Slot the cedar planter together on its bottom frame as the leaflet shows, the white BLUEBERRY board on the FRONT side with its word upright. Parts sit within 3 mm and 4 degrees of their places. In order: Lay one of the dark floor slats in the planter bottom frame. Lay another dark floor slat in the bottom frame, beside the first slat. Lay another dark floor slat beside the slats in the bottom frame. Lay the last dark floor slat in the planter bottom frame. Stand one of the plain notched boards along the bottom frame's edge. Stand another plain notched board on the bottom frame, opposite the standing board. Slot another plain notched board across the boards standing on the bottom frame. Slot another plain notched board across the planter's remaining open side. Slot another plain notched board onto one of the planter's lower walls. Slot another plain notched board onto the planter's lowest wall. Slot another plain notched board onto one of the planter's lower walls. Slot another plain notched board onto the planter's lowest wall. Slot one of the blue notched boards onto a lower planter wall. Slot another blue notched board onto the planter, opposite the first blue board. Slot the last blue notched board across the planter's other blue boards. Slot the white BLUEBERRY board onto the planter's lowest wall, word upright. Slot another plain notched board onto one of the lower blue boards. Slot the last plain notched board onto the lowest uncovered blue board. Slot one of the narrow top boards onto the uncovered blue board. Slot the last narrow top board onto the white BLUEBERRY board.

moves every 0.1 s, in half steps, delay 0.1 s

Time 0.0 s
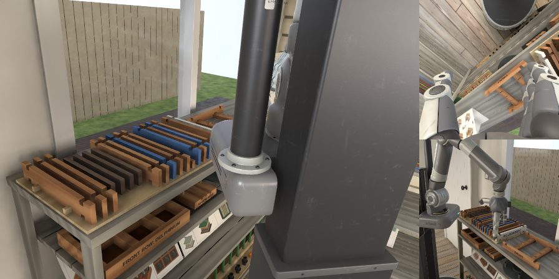C524 R581555509500600500402500483152t500408676i530590678m500590678r470590678e560440423

hold
Ri500503499r500503499
Ri500513494r500513494
Ri500520490r500520490
Ri500528482r500528482
Ri500522485r500522485
Ri500515489r500515489
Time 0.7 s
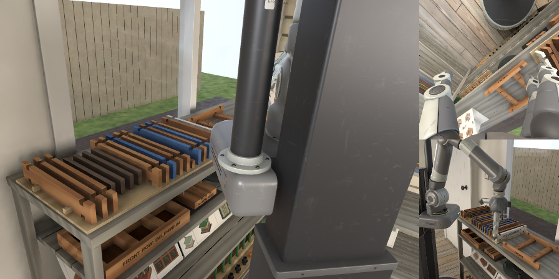C524 R581554509500600500401500483152t500408676i530609669m500590678r470609669e560440423

Ri500507494r500507494
hold
Rt500501500m500499500
R499490494500502500500t500509500m500491500
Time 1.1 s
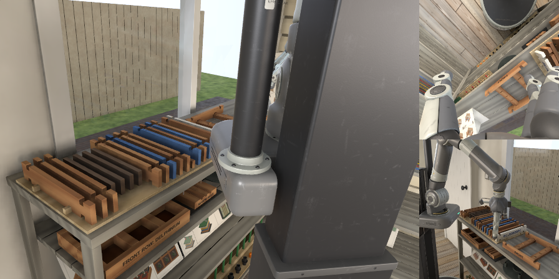C524 R581554509500600500401500483152t500407676i530622659m500590678r470622659e560440423

R499472484500506500500t500512500m500488500
R500450480500514500500t500511500m500489500
R501434482500526500500t500509499m500490499
R503432494500532500500t500507499m500489499
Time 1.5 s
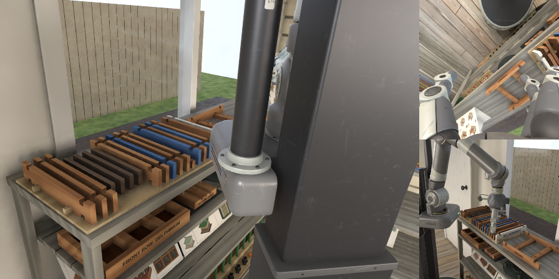C524 R581548506500600500401500488137t500418676i530621660m500578679r470621660e559438418

R507438505498530500500t500507499m500489499
R506452513498524500500t500507500m500488500
R506468513498518500500t500507500m500487500
R504482509498510502500t500508500m500487500
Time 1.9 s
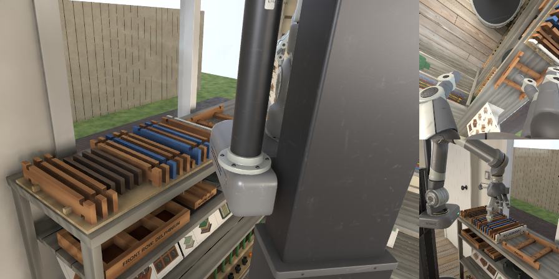C524 R582535506500600500401500510115t500426676i530621660m500565678r470621660e559438414

Rt500509500m500488500
R500500502500500500500t500509500m500488497
Rt500509500m500488492
Rt500509500m500487487
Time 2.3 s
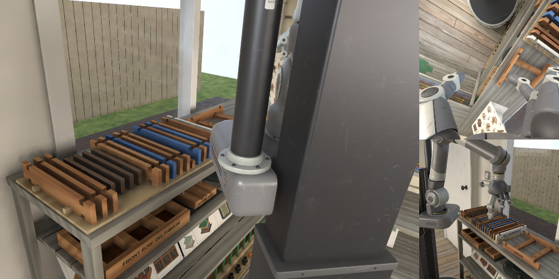C524 R583533507500600500401500515091t500435676i530621660m500550677r470621660e559438415

Rt500510500m500487486
Rt500510500m500489490 B500500504
Rt500510499m500490495 B500500509
Rt500512492m500491498 B500500515
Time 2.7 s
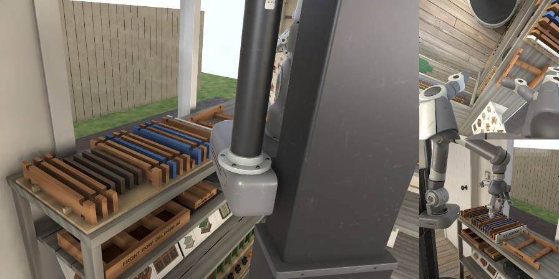C524 R582533507500600500401500514064t500445676i530621660m500533662r470621660e559438415

Rt500512487m500487499 B500500520
Rt500512484m500489500 B500500526
Rt500511488m500495500 B500500531
Rt500509493m500497500 B500500536
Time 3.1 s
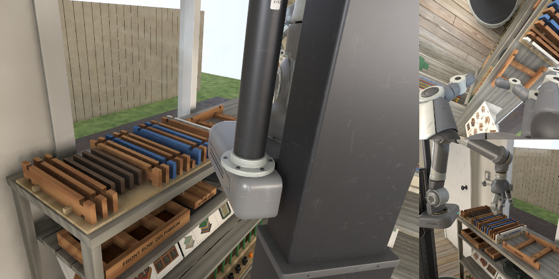C524 R575533509500600500400500509036t500461665i530621660m500520660r470621660e557438415

Rt500507498 B500500541
R498500500t500506500 B500500546
Rt500505501m500499500 B500500550
Rt500507500 B500500554
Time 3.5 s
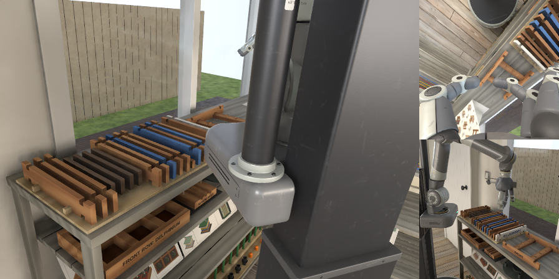C524 R559533510500600500400500496024t500470658i530621660m500517660r470621660e553438415

Rt500506500 B500500558
Rt500506500 B500500562
Rt500505500 B500500566
Rt500501500 B500500570
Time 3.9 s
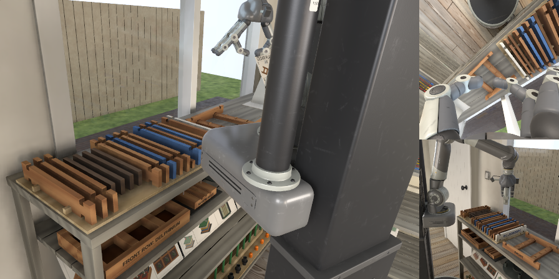C524 R536533508500600500402500478017t500477658i530621660m500517660r470621660e547438413

Rt500502499i500503498m500495498r500503498 B500500572
Rt500500499i500504496m500499500r500504496 B500500575
Rt500503498i500502498m500495498r500502498 B500500577
Rt500502500i500502498m500502501r500502498 B500500580
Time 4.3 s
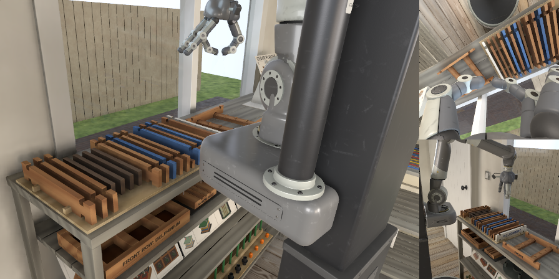C524 R508533499500600500410500457012t500479658i530622659m500514659r470622659e540438410

B500500581
B500500582
B500500583
B500500584
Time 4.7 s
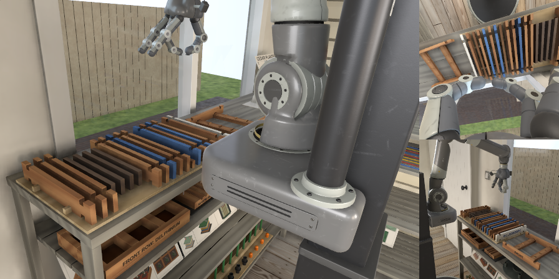C524 R480533483500600500423500436011t500481657i530624657m500516660r470624657e533438404

R498500498 B500500584
B500500585
B500500584
B500500583
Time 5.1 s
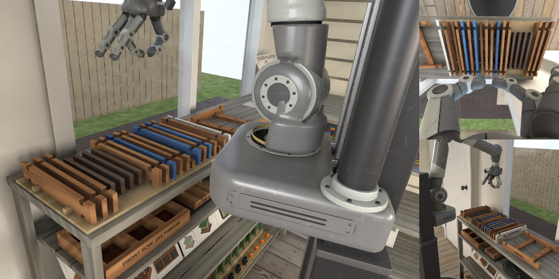C524 R456533459500600500442500418012t500481657i530624657m500516660r470624657e528438397

B500500581
B500500580
B500500578
B500500576
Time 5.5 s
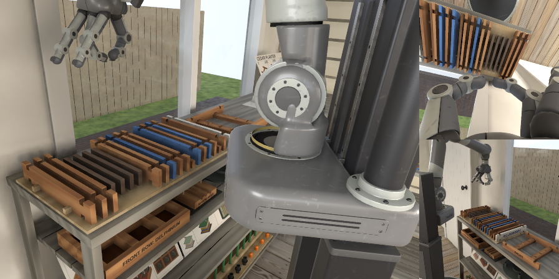C524 R440533431500600500465500406012t500481657i530624657m500516660r470624657e525438389

B500500573
R502500502 B500500570
B500500566
B500500563
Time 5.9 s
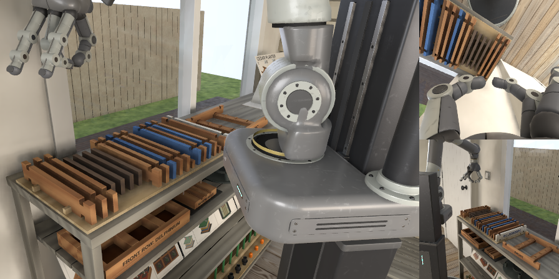C524 R432533403501600500487500401012t500481657i530624657m500516660r470624657e524438381

B500500559
B500500555
B500500551
B500500546
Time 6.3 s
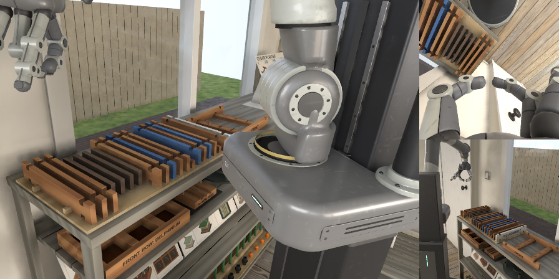C524 R430533379500600500505500400012t500481657i530624657m500516660r470624657e525438375

B500500541
R500498502 B500500536
B500500532
B500500526
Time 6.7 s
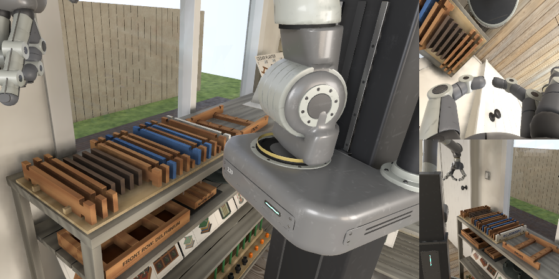C524 R431533363500600500518500402012t500481657i530624657m500516660r470624657e526438371

B500500520
B500500515
R500500502 B500500510
B500500505
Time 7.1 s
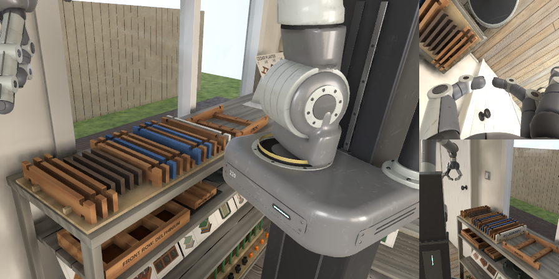C524 R433532354500600500525500403012t500481657i530624657m500516660r470624657e527438369

B494500501
B482500500
B469500499
B457500499
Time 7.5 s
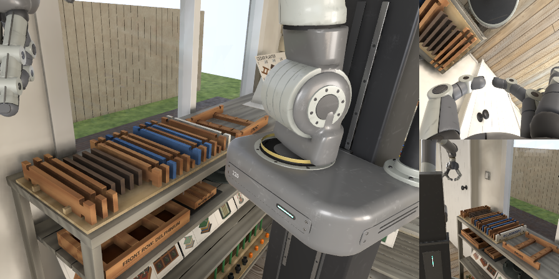C524 R435533355501600500526500403012t500481657i530624657m500516660r470624657e530438370

B448500500
B443500500
B441500500
B444500500
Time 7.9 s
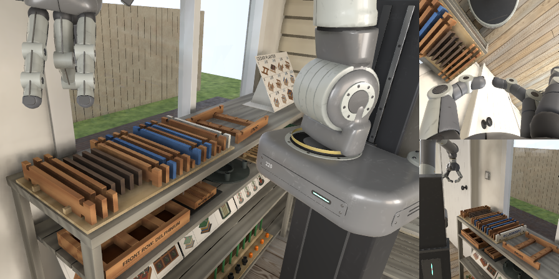C524 R454533367501600500526500403012t500481657i530624657m500516660r470624657e548438382

B450500500
B460500500
B472500500
B487500500
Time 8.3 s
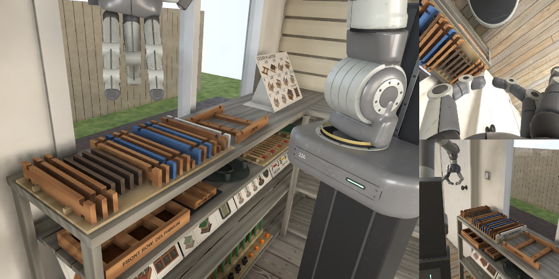C524 R473532380500600500526500403012t500481657i530624657m500516660r470624657e567438394

B497500495
B501500483
B500500468
R501500504 B500500455
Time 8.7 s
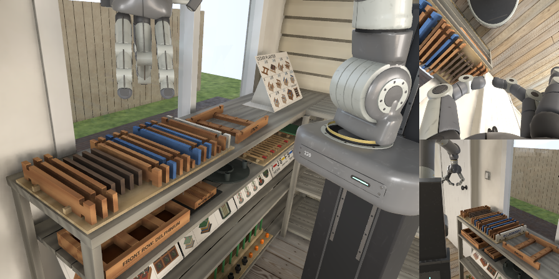C524 R475533384500600500524500403012t500481657i530624657m500516660r470624657e569438397

R499500504 B500500445
B500500436
R500500502 B500500431
B500500429
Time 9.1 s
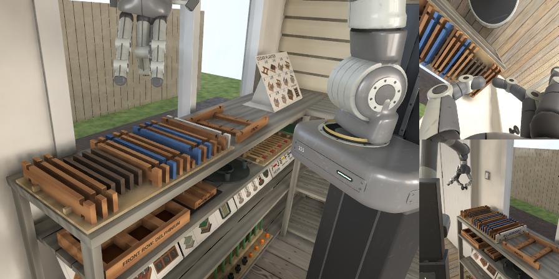C524 R472533405500600500507500400012t500481657i530624657m500516660r470624657e568438402

B500500432
B500500437
B500500445
B500500455
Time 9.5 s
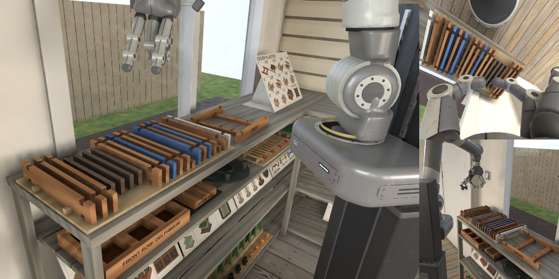C524 R475533432500600500486500401012t500481657i530624657m500516660r470624657e567438410

R500500498 B500500468
B500500484
R499500496
hold
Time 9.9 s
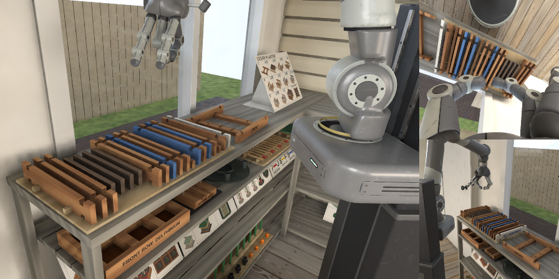C524 R478533445500600499476500403012t500481657i530624657m500516660r470624657e567438413

hold
hold
R482482507500508500500
R463464513500516500500
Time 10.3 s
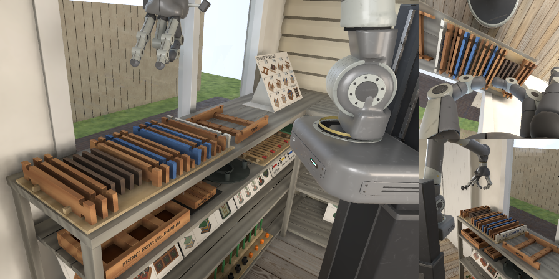C524 R477533445500600500476500403012t500481657i530624657m500516660r470624657e567438413

R445450520500528500500
R435442522500538500500
R437446522500538500500
R446460518500530500500
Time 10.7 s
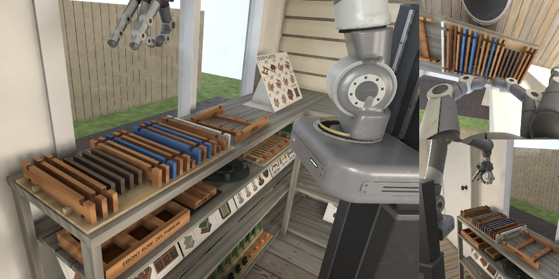C524 R466522449500600500457500410012t500481658i530624657m500516660r470624657e558440415

R458480516500516500500
R471498513
R484514507500502502500
R496522501
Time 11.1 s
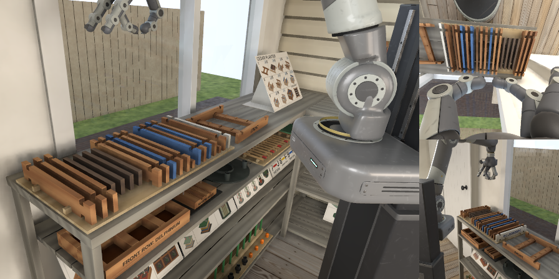C524 R457517452501600499445500417012t500481657i530624657m500516660r470624657e548444417

R500514500
hold
hold
hold
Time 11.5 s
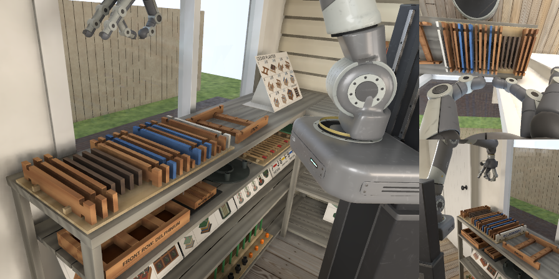C524 R456520452500600499444499417012t500481657i530624657m500516660r470624657e548444417

hold
R496522491
R492546480
R486568467
R482586458
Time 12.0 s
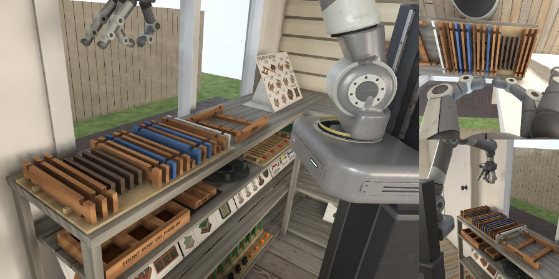C524 R455527450500600499444499417012t500481657i530624657m500516660r470624657e547444417

R480598455498500502500
R478602453
R480604453
R480604453499500504500
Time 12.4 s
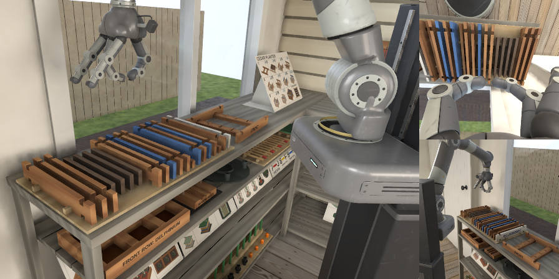C524 R450549440500600498444499417012t500481657i530624657m500516660r470624657e541447415

R480606453497500504500
R480604455497500504500
R481598460
R486588465
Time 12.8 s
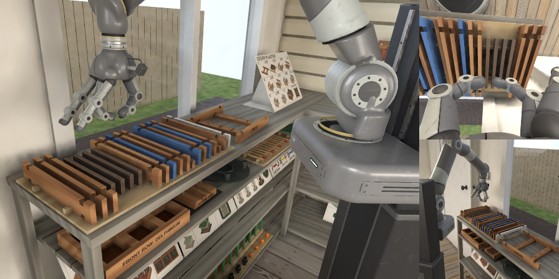C524 R446572430499600497443497418012t500481657i530624657m500516660r470624657e531453414

R489574473
R491560482
R496544491500502502500
R500530498
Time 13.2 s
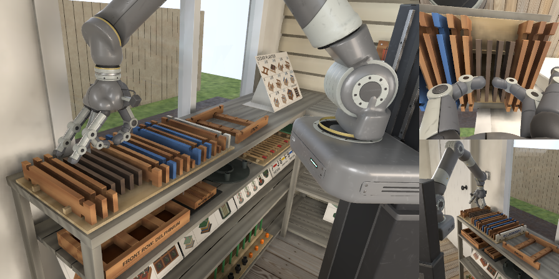C524 R443587424499600497443497418012t500481657i530624657m500516660r470624657e523459413

R502514500
hold
hold
R500500500
hold
